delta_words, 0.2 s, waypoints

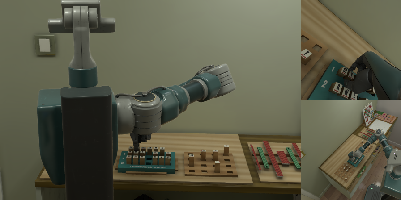R -49 781 1784, 1 100 -1, 7 1 100, 12, tips 15 27 125, 15 65 126, 6 43 65, -10 40 58, -22 41 52. Base. Camera 830, 0 31 95, 100 0 0

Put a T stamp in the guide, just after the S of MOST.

R left 1 up 22 close 1t500500500i500500500m500501504r500500503l501499503 B500500500
